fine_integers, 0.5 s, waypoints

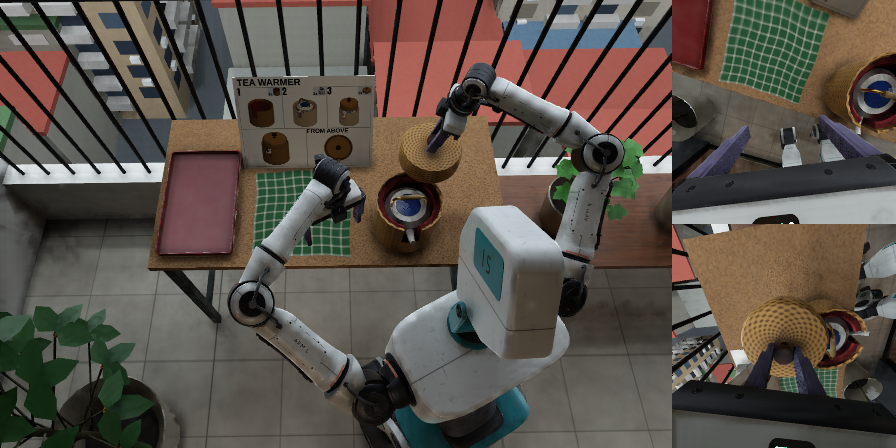R 544 -235 268, 15 16 -98, -75 67 -1, 35. L 451 119 239, 0 0 -100, 0 -100 0, 128. Base. Camera -9 341 1335, 38 -19 -90, -46 -89 -1
54365,-23500,26785,-12023,26805,1202,3465,45051,11948,23886,-31411,-25,-3,12800,0,0,0

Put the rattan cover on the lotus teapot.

47010,-13898,26715,-15630,25033,1586,2515,45055,11948,23905,-31419,-25,-15,12800,-30,-5,-2
